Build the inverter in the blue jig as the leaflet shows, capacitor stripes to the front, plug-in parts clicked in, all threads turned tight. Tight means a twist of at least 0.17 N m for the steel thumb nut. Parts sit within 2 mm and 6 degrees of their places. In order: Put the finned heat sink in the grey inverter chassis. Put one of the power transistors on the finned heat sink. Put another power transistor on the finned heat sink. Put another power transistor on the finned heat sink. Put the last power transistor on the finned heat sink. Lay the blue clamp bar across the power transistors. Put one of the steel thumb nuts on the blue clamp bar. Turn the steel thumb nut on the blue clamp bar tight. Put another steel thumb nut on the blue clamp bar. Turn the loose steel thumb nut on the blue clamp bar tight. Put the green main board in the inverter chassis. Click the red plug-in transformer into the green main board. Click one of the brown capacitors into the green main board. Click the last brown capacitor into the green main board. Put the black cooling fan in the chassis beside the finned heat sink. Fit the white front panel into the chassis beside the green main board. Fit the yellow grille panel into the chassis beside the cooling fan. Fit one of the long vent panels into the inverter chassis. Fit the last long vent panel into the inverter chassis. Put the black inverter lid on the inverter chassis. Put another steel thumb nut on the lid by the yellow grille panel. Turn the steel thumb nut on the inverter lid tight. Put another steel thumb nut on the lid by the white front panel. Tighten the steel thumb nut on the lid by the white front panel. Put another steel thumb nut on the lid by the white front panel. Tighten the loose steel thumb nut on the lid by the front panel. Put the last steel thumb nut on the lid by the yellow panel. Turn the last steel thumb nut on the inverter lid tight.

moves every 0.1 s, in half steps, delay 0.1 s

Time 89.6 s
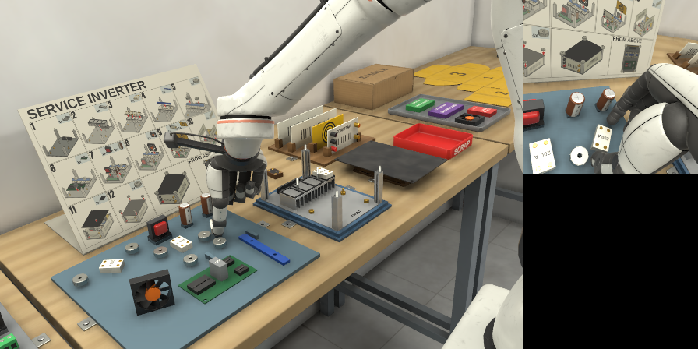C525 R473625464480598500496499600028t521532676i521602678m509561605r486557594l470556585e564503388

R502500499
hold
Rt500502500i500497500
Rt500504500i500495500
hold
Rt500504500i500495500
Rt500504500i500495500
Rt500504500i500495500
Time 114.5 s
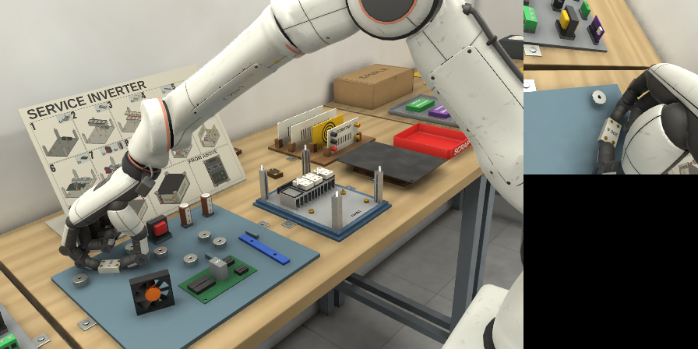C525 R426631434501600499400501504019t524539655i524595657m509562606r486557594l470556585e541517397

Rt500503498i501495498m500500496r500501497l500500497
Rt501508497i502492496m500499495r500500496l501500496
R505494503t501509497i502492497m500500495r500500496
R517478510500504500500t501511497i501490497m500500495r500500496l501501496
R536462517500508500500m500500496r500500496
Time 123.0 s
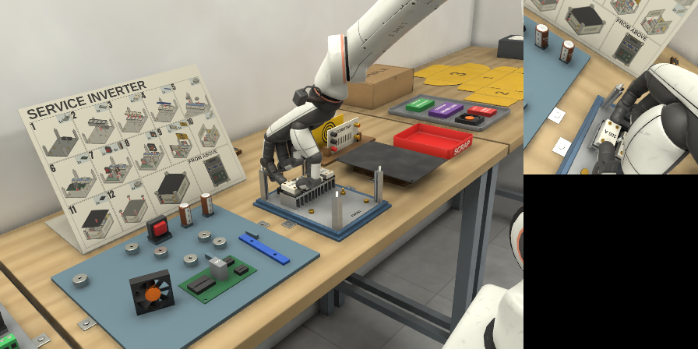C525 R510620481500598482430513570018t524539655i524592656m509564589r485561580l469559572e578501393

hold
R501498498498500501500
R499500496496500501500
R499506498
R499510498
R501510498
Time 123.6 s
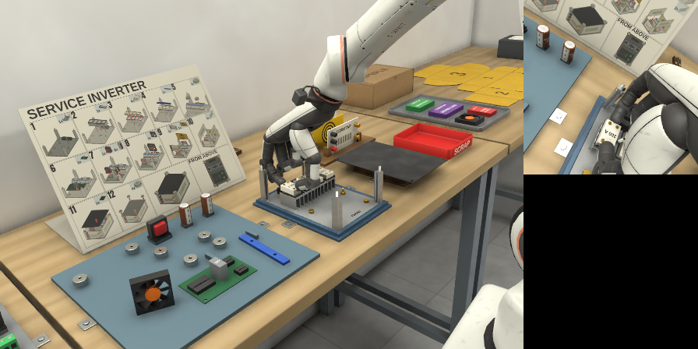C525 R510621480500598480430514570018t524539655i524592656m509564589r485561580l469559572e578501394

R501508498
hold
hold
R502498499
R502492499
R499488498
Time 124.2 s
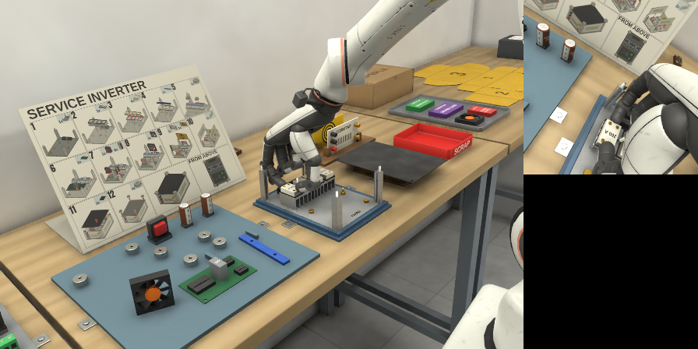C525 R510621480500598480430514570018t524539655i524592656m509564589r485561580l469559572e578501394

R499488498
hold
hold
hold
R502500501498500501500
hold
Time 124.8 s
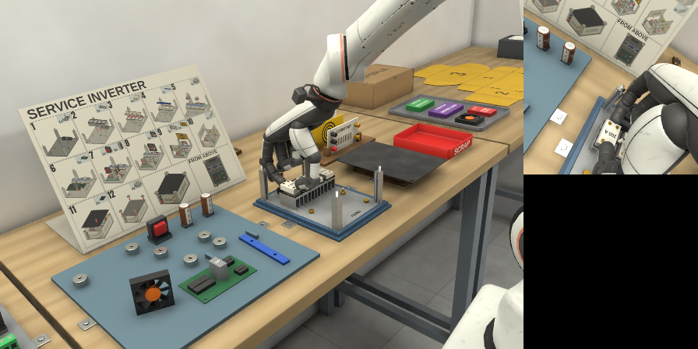C525 R510620480500598480430514570018t524539655i524592656m509564589r485561580l469559572e578501394

R501500502
R500500500
R501504498
R501508498
R502508499
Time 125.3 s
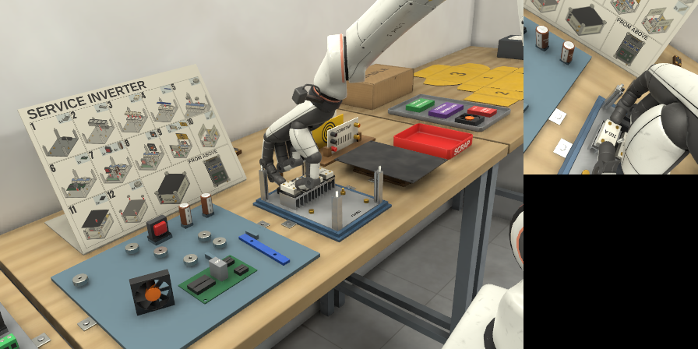C525 R510620481500598479430515570018t524539655i524592656m509564589r485561580l469559572e578501395

R502508499
hold
hold
R500498500
R500492500
R500490500
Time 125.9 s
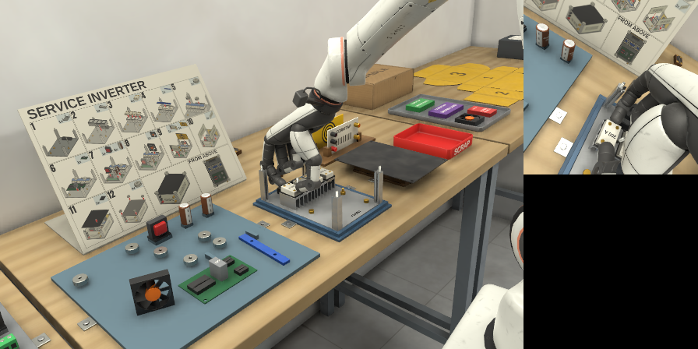C525 R510621481499598479430515570018t524538655i524592656m509564589r485561580l469559572e578502395

R502490499
R501492498
hold
hold
hold
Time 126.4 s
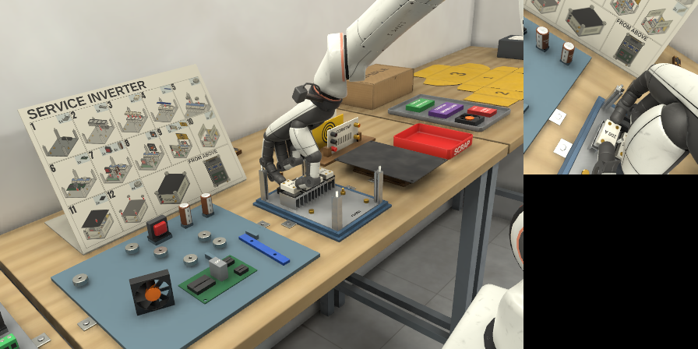C525 R510620481500598479430515570018t524539655i524592656m509564589r485561580l469559572e578501394

R502500499498500499500
R504502499496500499500
R504506499
R501508498
R501508498
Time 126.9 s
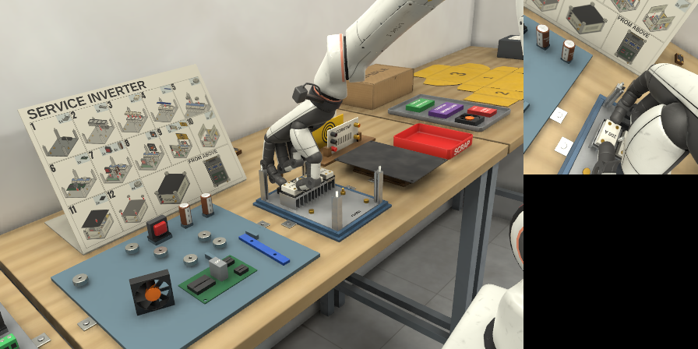C525 R510621480500597477430516570018t524539655i524592656m509564589r485561580l469559572e578502395

R502508499
hold
hold
R501498498
R501492498
R499488498
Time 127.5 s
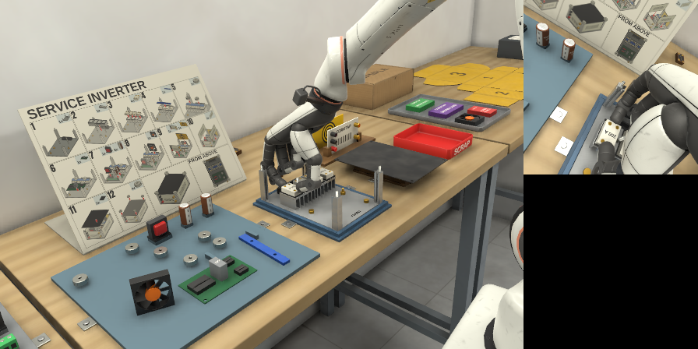C525 R510621480500597477430516570018t524539655i524592656m509564589r485561580l469559572e578502396

R500488500
hold
hold
hold
R501498498504500505500
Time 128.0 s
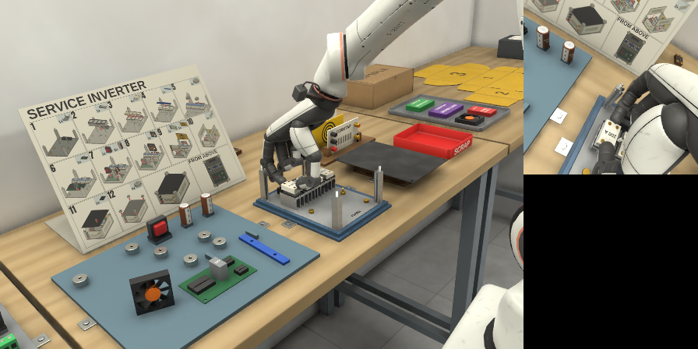C525 R510620480500597477430516570018t524539655i524592656m509564589r485561580l469559572e578502395

R501500498507500509500
R502504499
R502508499
R502508499501500502500
R501506498
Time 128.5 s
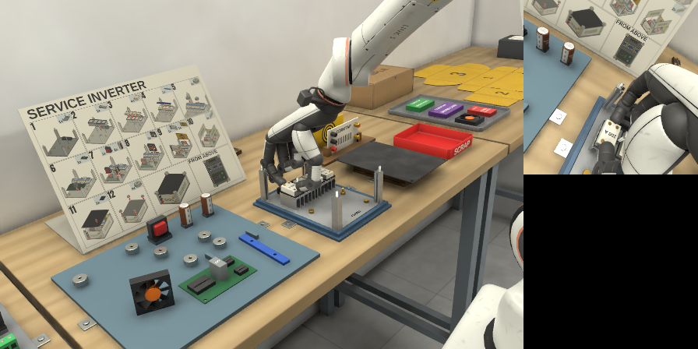C525 R510621480496598480430512570018t524539655i524592656m509564589r485561580l469559572e579501394

hold
hold
R499502498494500495500t500506498i501495498
R500500500492500494500t500500501i500499500
R500500500494500495500t500499500i500501500
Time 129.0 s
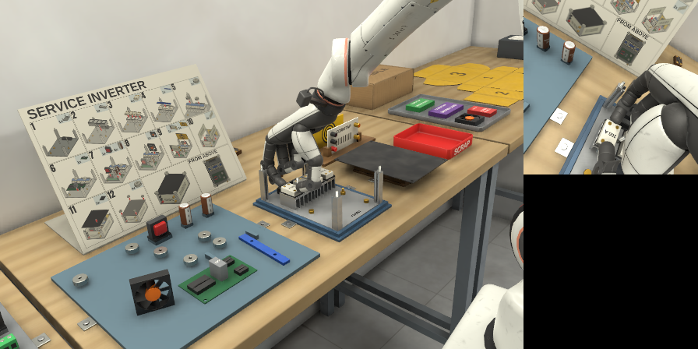C525 R510621480498597478430514570018t524539655i524592656m509564589r485561580l469559572e578501395

Rt500498500i500502500
Rt500497500i500503500
R502498499t500496500i500504500
Ri499507501m500499506r500500504l501498503
Ri499507500m500499508r500499506l501497505
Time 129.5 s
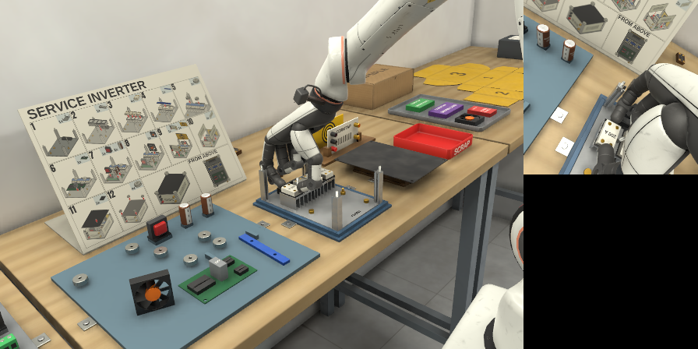C525 R510621480499597476430516570023t524535655i524595656m509564589r485561580l469559572e578502396

R499498498i499504500m500499508r501495507l501497508
Ri499500500m500500509r500497508
Ri500499500m500500508r500501505l500500504
R502498499i500499500m500499507r500501505l501500502
R502494499t499500500r500500503l501500502
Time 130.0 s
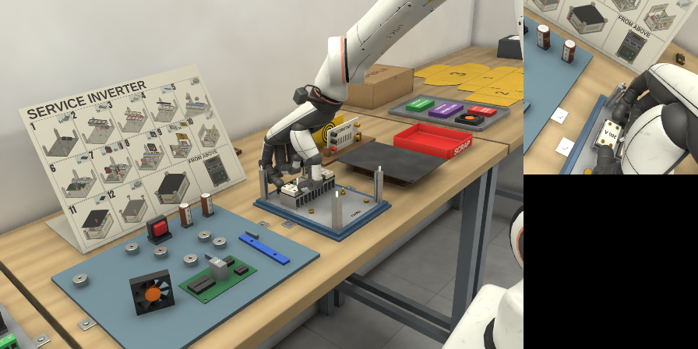C525 R510621480499597476430516570026t524534655i523600656m509562603r486558590l469556581e577502396

R502470499r500499502l501500502
R502444499r500499502l500500502
R499428498500498500500l500500502
R498432492500492500500
R486458475504470499500
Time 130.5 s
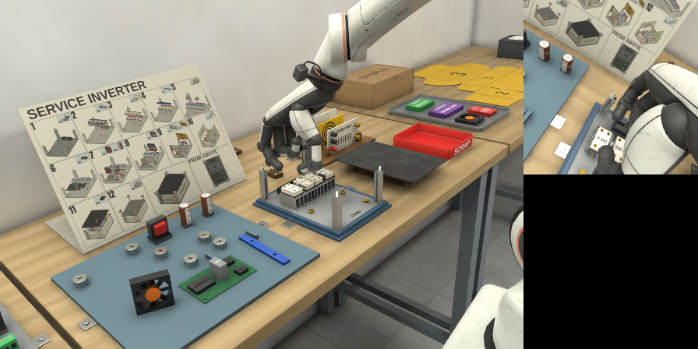C525 R510609480499597477429515569025t523534655i523599656m509561605r486557594l469556584e580501392

R477490457508448500500
R470508446509436502500
R470514446507434504500
R469518444506432507500
R471520444506432507500
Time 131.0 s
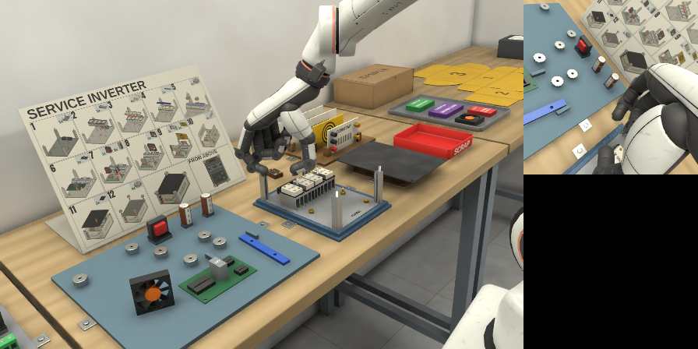C525 R503608469507599487404510525025t523534655i523599656m509561605r486557594l470556585e579500390

R474520445506434507500
R474522445505434509500
R474524445503432510500
R474526445500434508500
R476524453500442508500
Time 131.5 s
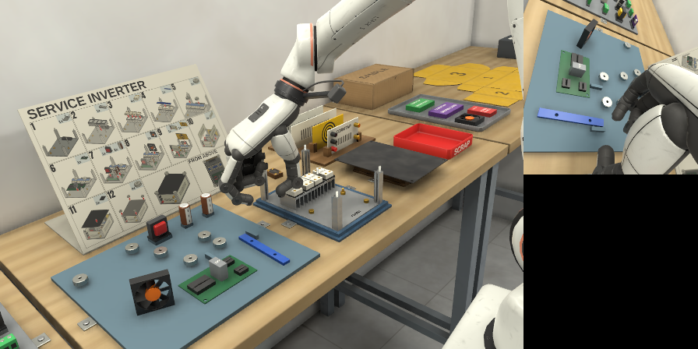C525 R496613454505600498407504463025t523534655i523599656m509561605r486557594l470556585e574502395

R481522464500454508500
R491518476497468505500
R496512485497482503500
hold
R501500496
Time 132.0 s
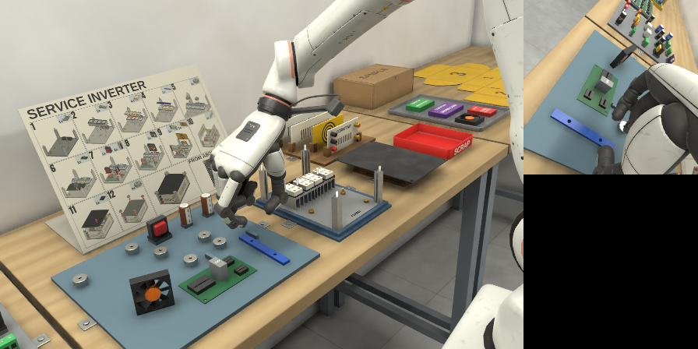C525 R492618447500600499424500435025t523534655i523599656m509561605r486557594l470556585e568505400

R501500498500500500500
hold
R503502497t500504500i500497500
R508520485t501506499i501495500
R511538472
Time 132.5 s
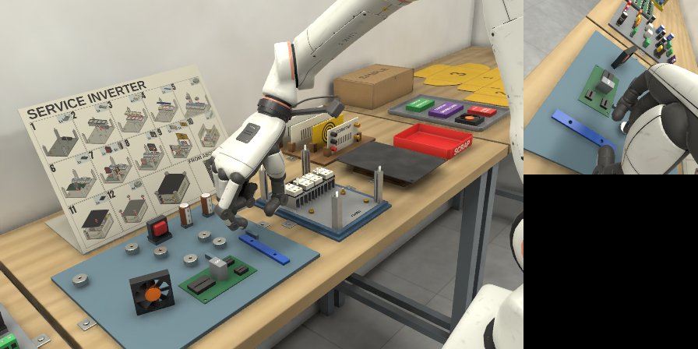C525 R492619446500600499424500435023t523536655i524598656m509561605r486557594l470556585e568505400

R511544474i501495500
R508540483t500502500i500496500
R504530491
R501518496t500502500
R502508499t500500499i500497499r500500499l501500499
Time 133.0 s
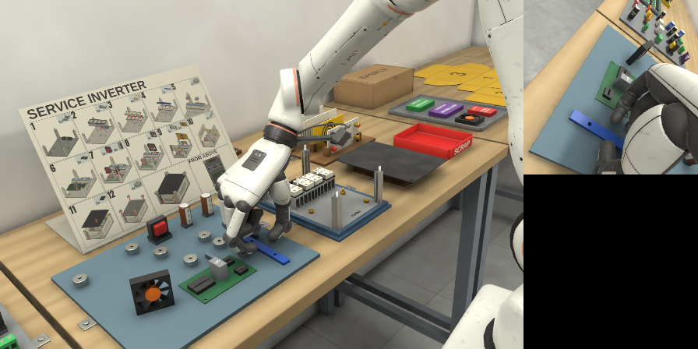C525 R493630441500600499424500435015t524541654i524592656m509561605r486557594l470556585e567506401

Rt500499500i500499500r499500500l501500500
Rt500501500i500497499r500500499
Rt500501501i500501501r500500501
Rt500502500i500498500
Rt500505500i500496500
hold
Ri500495500
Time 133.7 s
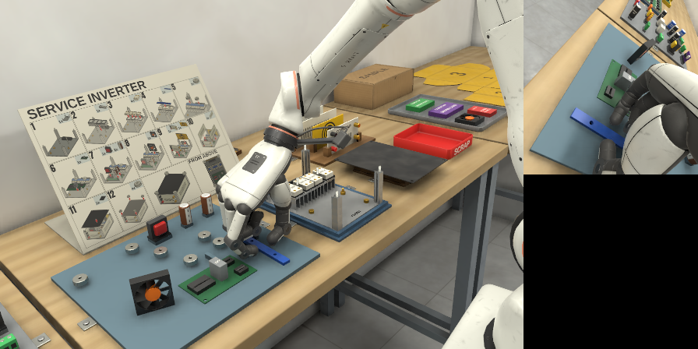C525 R493630441500600499424500435011t524543654i525589656m509561605r486557594l470556585e567506401

Rt500503500i500495500
Ri501495500
Rt500503500i501495500
Rt500503500i501495500
Rt500504500i500495500
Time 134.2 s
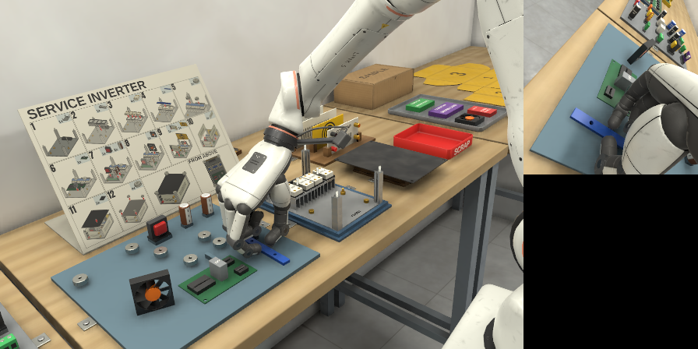C525 R493630441500600499424500435002t524548654i526582657m509561605r486557594l470556585e567506401

Rt500499500i500499500
Rt501503498i501496498m500501499r500500498l500500499
Rt501508496i501492495m500500496r500500496l500500496
R502494499t502511495i502490494m500500495r500500496l501500496
R502470499m500500495r500500496l501501496
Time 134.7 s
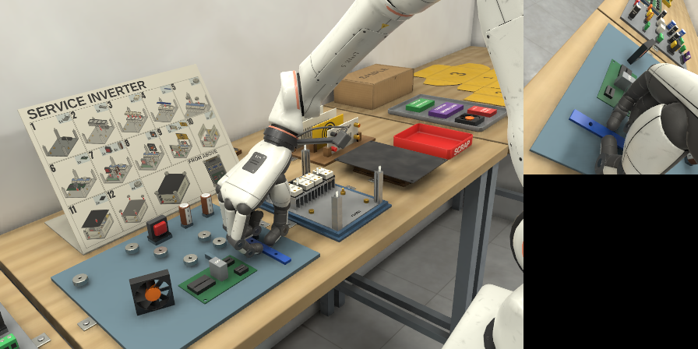C525 R493630441500600499424500435001t524549655i526580657m509562604r486557593l470556583e567506401

R504448505500504500500t502513494i502489494m500500495r500500496l501501496
R516442527500524500500m500500496r500500496
R529450550500546500500m500500496r500501496l500501497
R540458567500562500500m500500496r500501496l500501497
R544468573500568500500
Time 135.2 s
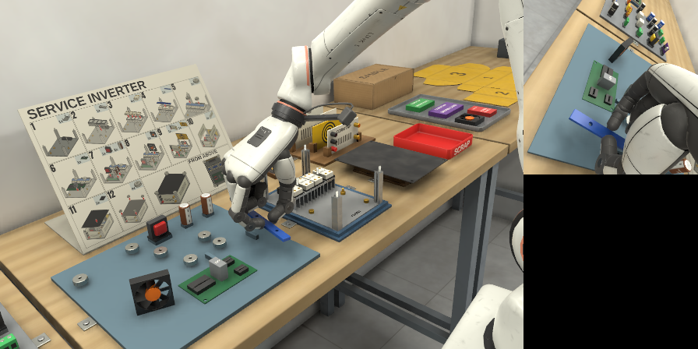C525 R496619447500600499413500450001t524549655i526580657m509562596r486557586l470557577e573502396

R545474578500572500500m500500496r499501496l500501497
R543478577502572499500
R544480579504572499500m500501497r499501497l500501497
R545482577504572499500
R543484577504572499500i502489495m500502498r500502499
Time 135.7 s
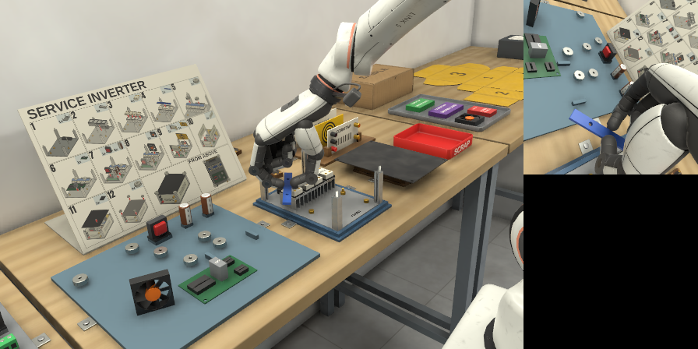C525 R508612468500600498401500515001t524549655i526580657m509562591r486558581l469559573e582500388

R542490573504568499500
R536498567503560497500
R531506556503550497500r499502499
R518514532504530499500
R507518510504510499500
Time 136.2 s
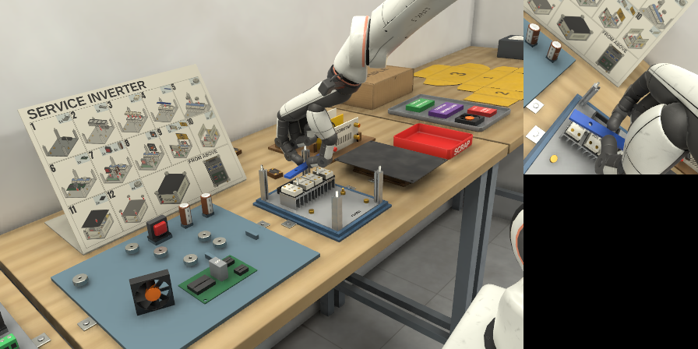C525 R518611488500600498427501569002t524549655i526580657m509564589r486560580l469559572e583499386

R502514499
hold
hold
hold
R500498500502502499500
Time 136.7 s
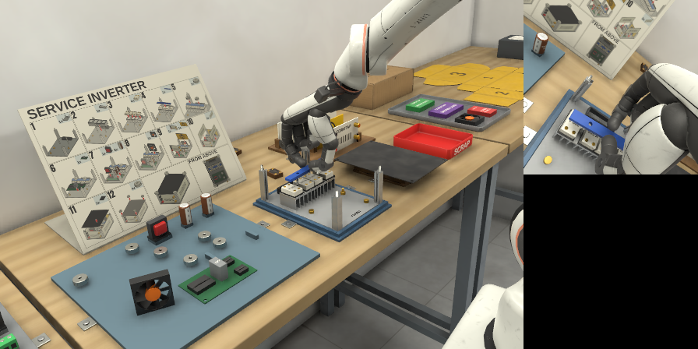C525 R519613489500600499431501572002t524549655i526580657m509564589r485561580l469559572e583499386

R499498502502504499500
R498500501500504500500
R500504500
R502506499
R502506499
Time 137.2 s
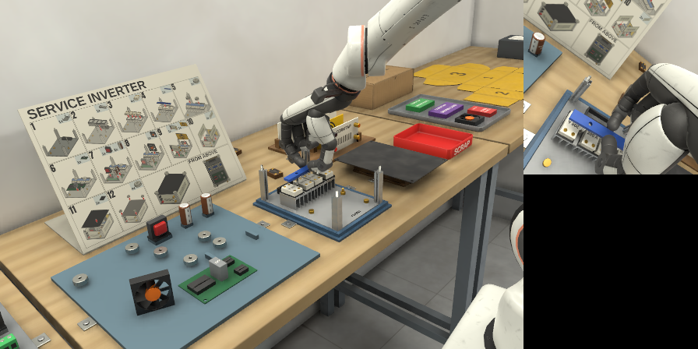C525 R519614490500600500432500574002t524549655i526580657m509564589r485561580l469559572e583499387

R502508499
R499510498
R499508498
hold
hold
